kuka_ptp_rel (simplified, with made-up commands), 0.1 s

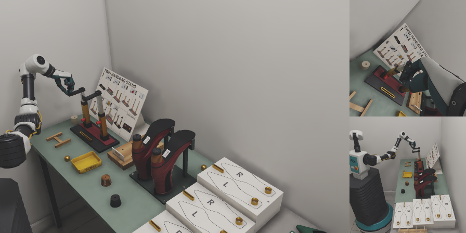R joints 77 2 58 -41 -103 34, 656 -359 275, -12 -18 -98, 55 -83 9, 2, tips 15 36 124, 25 54 125, 7 53 125, -10 43 56, -22 42 51. Torso joints 224. Base. Camera -993 -502 1076, 83 -21 -52, -25 -97 0

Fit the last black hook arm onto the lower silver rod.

PTP_REL {A1 -0.51, A2 -0.03, A3 0.63, A4 0.18, A5 0.12, A6 0.30}
GRIP(0.0)
